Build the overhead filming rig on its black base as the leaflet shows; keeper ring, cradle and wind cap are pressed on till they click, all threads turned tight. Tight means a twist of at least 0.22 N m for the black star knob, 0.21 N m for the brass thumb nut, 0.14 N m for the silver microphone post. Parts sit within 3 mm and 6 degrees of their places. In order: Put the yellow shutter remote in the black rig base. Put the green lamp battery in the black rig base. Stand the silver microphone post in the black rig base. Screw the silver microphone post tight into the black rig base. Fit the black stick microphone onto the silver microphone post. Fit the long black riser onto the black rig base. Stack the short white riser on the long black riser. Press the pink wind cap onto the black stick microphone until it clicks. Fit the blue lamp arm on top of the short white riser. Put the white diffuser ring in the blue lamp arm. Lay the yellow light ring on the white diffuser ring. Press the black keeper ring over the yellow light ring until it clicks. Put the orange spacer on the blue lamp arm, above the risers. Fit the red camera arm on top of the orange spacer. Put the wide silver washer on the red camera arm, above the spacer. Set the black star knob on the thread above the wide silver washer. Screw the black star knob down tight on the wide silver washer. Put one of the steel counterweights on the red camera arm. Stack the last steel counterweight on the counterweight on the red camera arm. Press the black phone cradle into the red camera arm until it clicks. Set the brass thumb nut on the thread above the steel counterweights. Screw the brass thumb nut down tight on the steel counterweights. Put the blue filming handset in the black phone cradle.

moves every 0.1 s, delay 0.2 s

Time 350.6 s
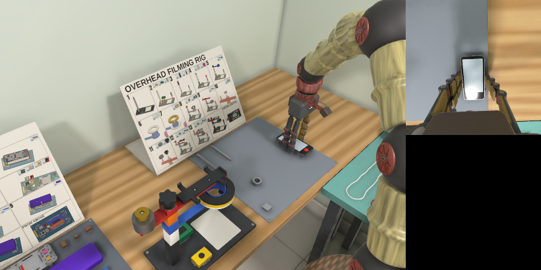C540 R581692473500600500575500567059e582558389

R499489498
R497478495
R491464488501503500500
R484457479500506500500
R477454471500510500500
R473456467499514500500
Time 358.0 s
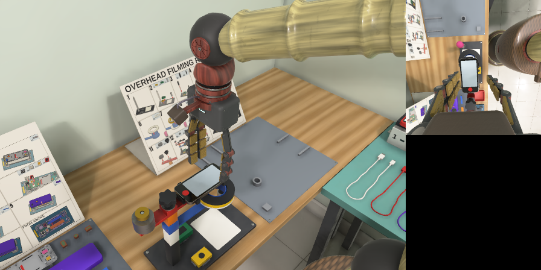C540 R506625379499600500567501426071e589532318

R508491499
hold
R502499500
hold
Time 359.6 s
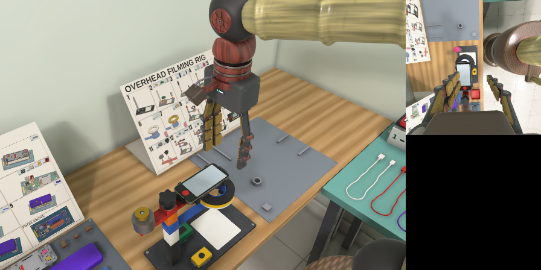C540 R512616377500600500567500426071e594532313

done
